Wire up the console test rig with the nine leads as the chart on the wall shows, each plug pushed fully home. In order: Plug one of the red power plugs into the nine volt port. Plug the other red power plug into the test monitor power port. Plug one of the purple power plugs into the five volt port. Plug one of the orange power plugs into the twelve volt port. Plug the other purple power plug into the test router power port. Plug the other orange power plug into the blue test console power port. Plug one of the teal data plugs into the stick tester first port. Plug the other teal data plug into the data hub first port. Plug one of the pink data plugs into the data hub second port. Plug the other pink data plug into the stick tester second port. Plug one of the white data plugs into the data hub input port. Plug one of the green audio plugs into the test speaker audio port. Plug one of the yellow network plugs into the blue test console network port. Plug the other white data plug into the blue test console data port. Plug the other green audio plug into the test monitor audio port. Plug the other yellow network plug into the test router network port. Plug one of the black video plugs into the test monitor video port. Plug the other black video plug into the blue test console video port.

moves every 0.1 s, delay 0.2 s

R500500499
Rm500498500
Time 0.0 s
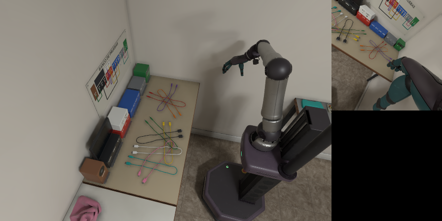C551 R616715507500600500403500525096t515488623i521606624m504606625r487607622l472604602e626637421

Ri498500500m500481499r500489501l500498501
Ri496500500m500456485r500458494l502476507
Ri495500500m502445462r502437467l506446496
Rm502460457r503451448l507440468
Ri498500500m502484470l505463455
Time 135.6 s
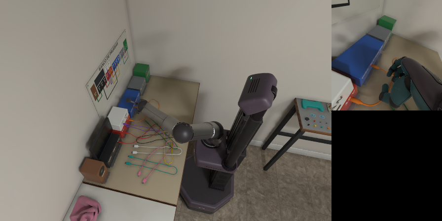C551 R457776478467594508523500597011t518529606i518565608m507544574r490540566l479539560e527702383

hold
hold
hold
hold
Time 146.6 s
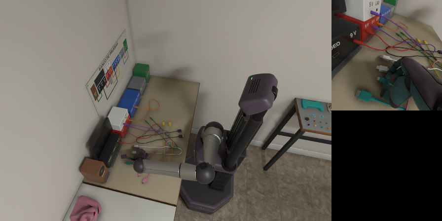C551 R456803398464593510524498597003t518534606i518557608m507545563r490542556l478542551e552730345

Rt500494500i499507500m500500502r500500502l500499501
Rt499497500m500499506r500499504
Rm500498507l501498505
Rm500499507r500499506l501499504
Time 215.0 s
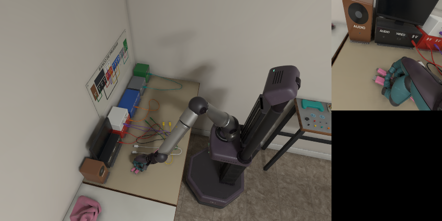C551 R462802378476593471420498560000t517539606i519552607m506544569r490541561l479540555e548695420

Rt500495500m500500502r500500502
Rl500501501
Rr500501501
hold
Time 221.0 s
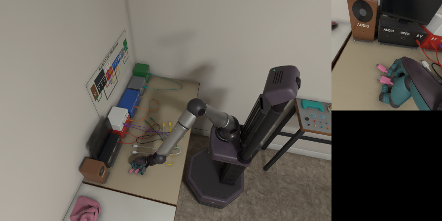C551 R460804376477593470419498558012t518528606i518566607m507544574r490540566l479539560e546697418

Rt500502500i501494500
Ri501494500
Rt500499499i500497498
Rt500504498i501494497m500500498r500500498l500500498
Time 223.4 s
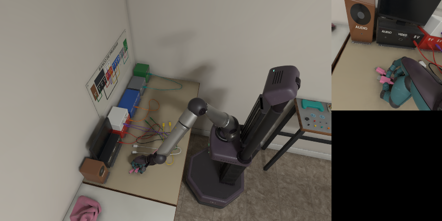C551 R461800376476593471421499562005t517533606i519560608m507545563r490543556l478542551e548695419

R515435509
R516433510500502500500e534475520
R517431510500507500500
R518431510500513500500
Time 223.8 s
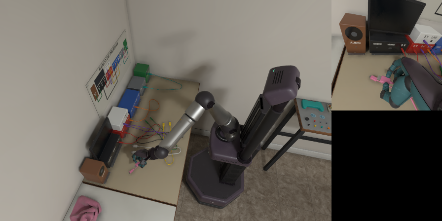C551 R464781378474593472427500568005t517533606i519560608m507545563r490543556l478542551e557687423

R518431510500518500500
R518431509500520499500
R517430509500520499500
R517429509500520499500
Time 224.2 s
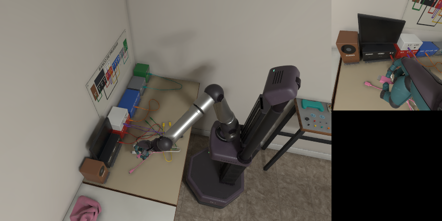C551 R469759382471593475435500576005t517533606i519560608m507545563r490543556l478542551e568680427

R516428509500514500500
R515426509
R514425509
R513424508
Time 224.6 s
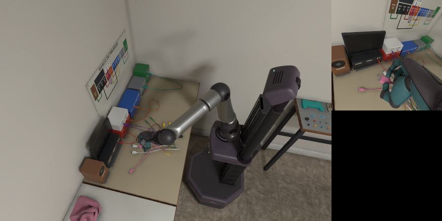C551 R474737384467593482452500588005t517533606i519560608m507545563r490543556l478542551e574677427

R512426507e504498502
R511428507501501501500
R509433507502502506500
R508437505504502512500
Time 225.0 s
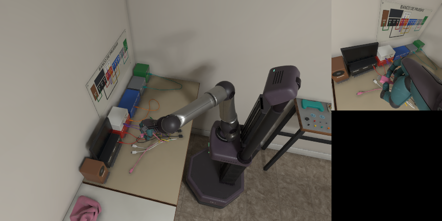C551 R478713387467593483454500589005t517533606i519560608m507545563r490543556l478542551e579675428

R508441503506503516500
R507444503507503519500
R506446503507503519500
R505447503507503520500
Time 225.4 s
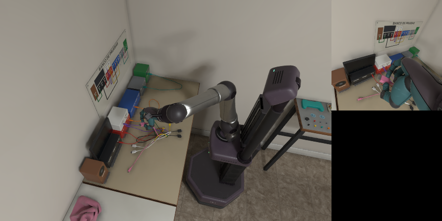C551 R480692389458590487456493590005t517533606i519560608m507545563r490543556l478542551e581675427

R505448503508503519500
R505449502508504519500
R505450502509503519500
R504451502508503519500
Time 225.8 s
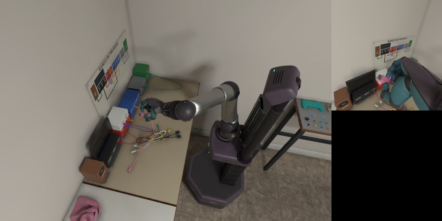C551 R480674390439579495462477590005t517533606i519560608m507545563r490543556l478542551e584674425

R503452502506501519500
R503452502504500518500
R502454501502498517500
R502454502501498517500
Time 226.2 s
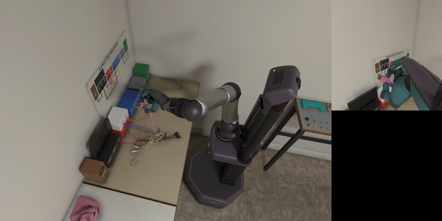C551 R481658390424565504472462588005t517533607i519560608m507545563r490543556l478542551e585674424

R502456501501497517500
R502456501501497517500
R502456501502497517500
R501456501502497517500
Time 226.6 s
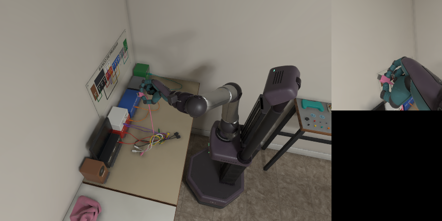C551 R480643390413550503477456587005t517533607i519560608m507545563r490543556l478542551e586674423

R501457501502497517500
R501458501502497517500
R502459501503497516500
R502461502503498514500
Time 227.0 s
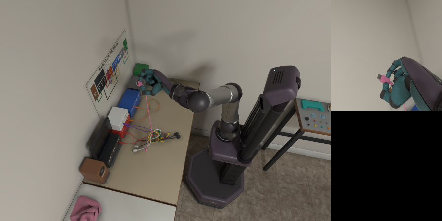C551 R480628390406533501483451585005t517533607i519560608m507545563r490543556l478542551e586674422

R502472502502498510500
R502484502501499506500
hold
hold
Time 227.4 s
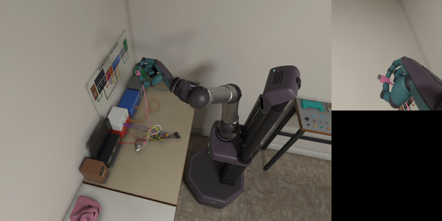C551 R480616390402518499489446583005t517533607i519560608m507545563r490543556l478542551e585674421

hold
hold
hold
hold
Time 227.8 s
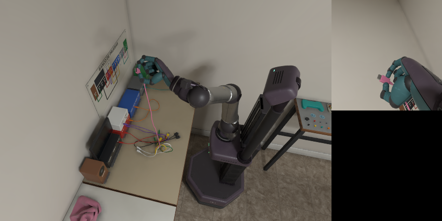C551 R480614390401516498490445583005t517533607i519560608m507545563r490543556l478542551e585674421

hold
R502500502
hold
hold
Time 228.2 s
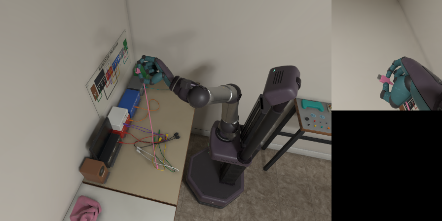C551 R480614390401516498490445583005t517533607i519560608m507545563r490543556l478542551e585674421

hold
R502499501
hold
hold
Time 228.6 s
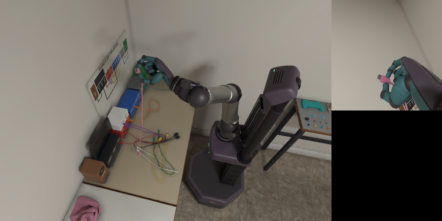C551 R480614390401516498490446583005t517533607i519560608m507545563r490543556l478542551e585674422

hold
hold
hold
hold
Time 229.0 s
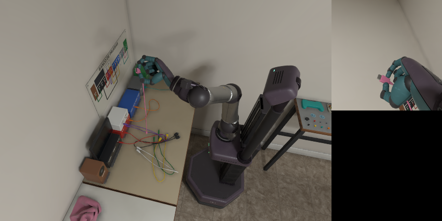C551 R480614390401516498490446583005t517533607i519560608m507545563r490543556l478542551e585674422

hold
hold
hold
hold
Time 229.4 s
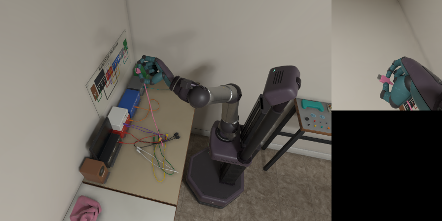C551 R480614390401516498490446583005t517533607i519560608m507545563r490543556l478542551e585674422

hold
hold
hold
hold
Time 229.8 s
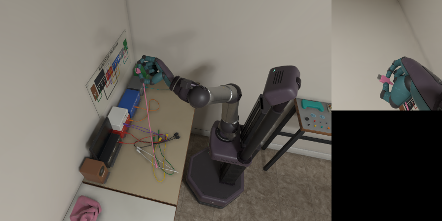C551 R480614390401516498490446583005t517533607i519560608m507545563r490543556l478542551e585674422

hold
hold
hold
hold
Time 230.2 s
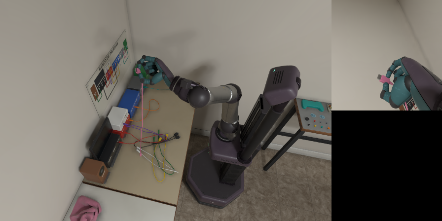C551 R480614390401516498490446583005t517533607i519560608m507545563r490543556l478542551e585674422

hold
Rt502508496
hold
hold
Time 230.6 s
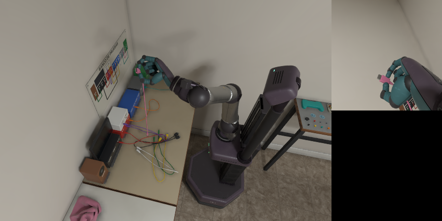C551 R480614390401516498490446583005t517533607i519560608m507545563r490543556l478542551e585674422

hold
hold
hold
hold
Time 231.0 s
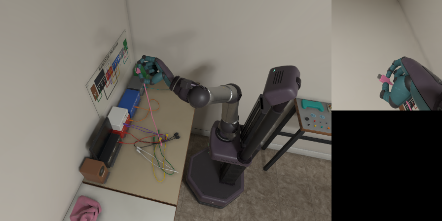C551 R480614390401516498490445583005t518532607i519560608m507545563r490543556l478542551e585674422

hold
hold
hold
hold
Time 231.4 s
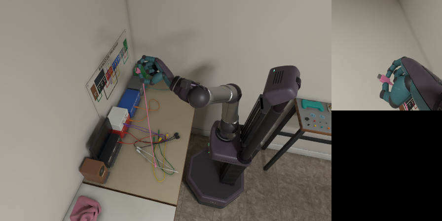C551 R480614390401516498490446583005t518532607i519560608m507545563r490543556l478542551e585674422

hold
hold
hold
hold
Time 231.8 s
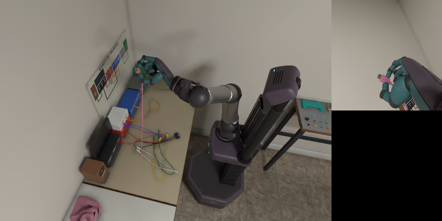C551 R480614390401516498490446583005t518532607i519560608m507545563r490543556l478542551e585674422

hold
hold
hold
hold
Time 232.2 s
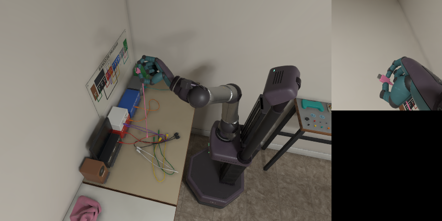C551 R480614390401516498490446583005t518532607i519560608m507545563r490543556l478542551e585674422

R505500510500506500500
R508501520500512500500
R512501531500519500500
R514502538500523500500
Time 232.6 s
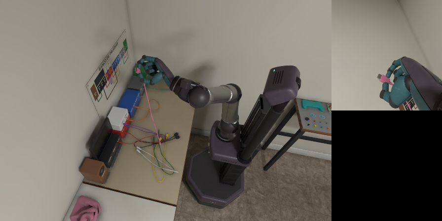C551 R480614391401516499491445583005t518532607i519560608m507545563r490543556l478542551e585674422

R516502542500525500500
R516503543500526500500e490503496
R517503544500527500500
R517503545499527500500
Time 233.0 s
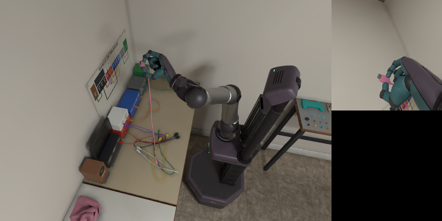C551 R484615402404516521510445583005t518532607i519560608m507545563r490543556l478542551e584675420

R518502547499527501500
R518502549500527501500
R520501554500526500500
R521501558500524500500
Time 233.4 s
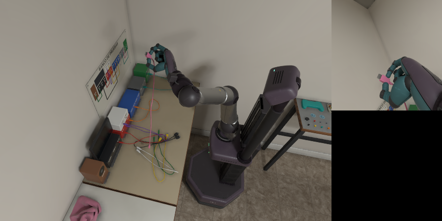C551 R489616417414516548533446577005t518532607i519560608m507545563r490543556l478542551e581676419

R522500562500522500500
R524500564500521500500t500508496
R524500566500521500500
R524500567500521500500
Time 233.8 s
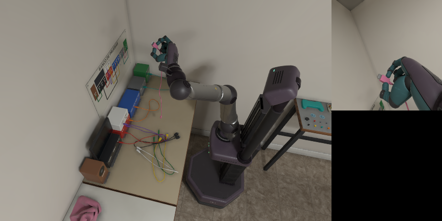C551 R495617436430515570553446565005t518532607i519560608m507545563r490543556l478542551e581676422

R525499568499521500500
R524500568499521500500
R524501567499521500500
R524503565500521500500
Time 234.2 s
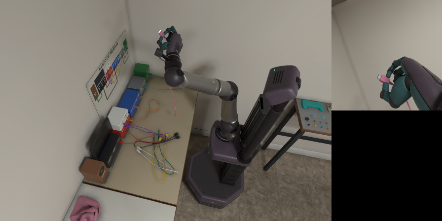C551 R503617458448515584567446551005t518532606i519560608m507545563r490543556l478542551e583674426

R522510560500521500500
R520518553500520500500
R516530544500515500500
R513541535
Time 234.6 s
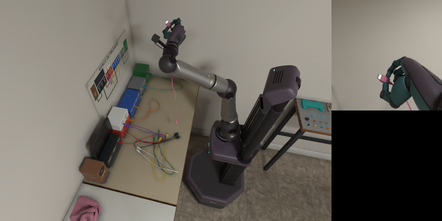C551 R511618479469516594577446534005t518532606i519560608m507545563r490543556l478542551e581674430

R512550528
R511556524499501501500
R510556524495501504500
R509554526491501508500
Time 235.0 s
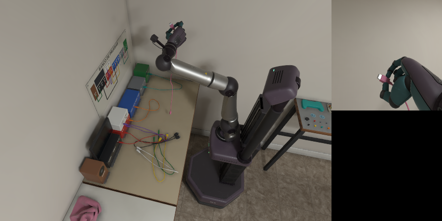C551 R515629492481515597580446524005t518532606i519560608m507545563r490543556l478542551e585673433

R510548530488502511500
R511544534486502512500
R511542537486502512500
R510543540486502512500
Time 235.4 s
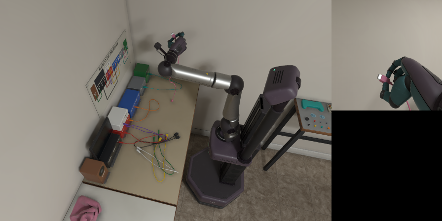C551 R518647500481520596584453526005t518532606i519560608m507545563r490543556l478542551e591672434

R509547543490502509500
R506551546
R504555547e495501510
R502558548
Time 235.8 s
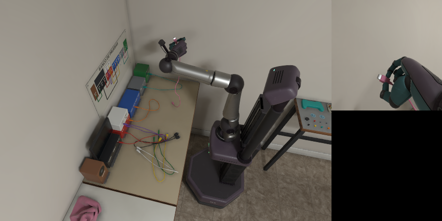C551 R520662513480531593590468530005t518532606i519560608m507545563r490543556l478542551e591672436

R500559547
R497559544499499500500
R495557539496496497500
R493554534492492495500
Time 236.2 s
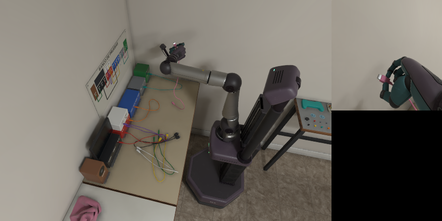C551 R520680528480532592591470530005t518532606i519560608m507545563r490543556l478542551e588673439

R491551529490489493500
R489549525489488492500
R487548523489487490500
R486547521489487490500
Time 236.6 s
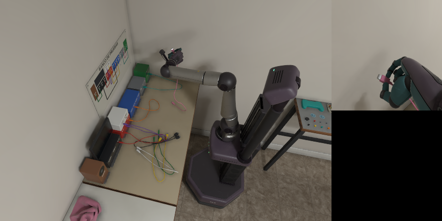C551 R518699540476539589587468538005t518532606i519560608m507545563r490543556l478542551e584674442

R486547521490487489500
R486547520490488489500
R486549519491488489500
R485550518491488489500
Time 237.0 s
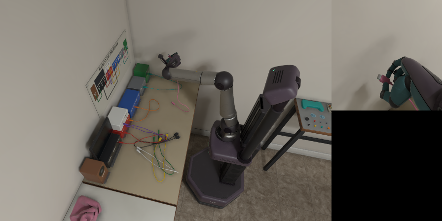C551 R512715547469552580577464553005t518532606i519560608m507545563r490543556l478542551e580675445

R485552517488490492500
R484554516484492495500
R483556515480495497500e483514527
R482558513478496498500
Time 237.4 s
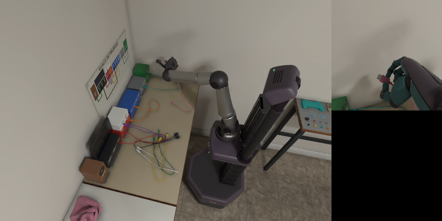C551 R507732552466564569564462566005t518532606i519560608m507545563r490543556l478542551e575678450

R482559512478496498500
R483559512478496498500
R483557511478496497500
R483555511479497497500
